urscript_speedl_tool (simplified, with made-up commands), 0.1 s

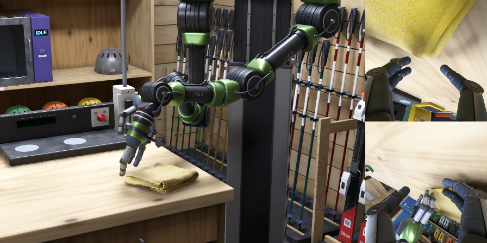R -160 555 1861, -39 79 -47, 75 57 34, 66, tips 0 -42 145, 12 41 146, -12 41 146. L -163 608 1731, -28 94 19, -32 9 -94, 59, tips 0 38 145, 12 -38 146, -12 -37 146. Camera 1561, 0 26 97, 100 0 0

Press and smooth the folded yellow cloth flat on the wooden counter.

right: speedl(in_tool([0.000, 0.000, 0.000, 0.00, 0.00, 0.00]), a=5)
right: rq_move(120)
right: set_thumb([0.000, 0.000, 0.000])
right: set_index([0.000, 0.000, 0.000])
right: set_middle([0.000, 0.000, 0.000])
left: speedl(in_tool([0.037, 0.007, 0.085, -0.06, -0.01, -0.10]), a=5)
left: rq_move(135)
left: set_thumb([0.000, 0.000, 0.000])
left: set_index([0.000, 0.000, 0.000])
left: set_middle([0.000, -0.016, 0.000])
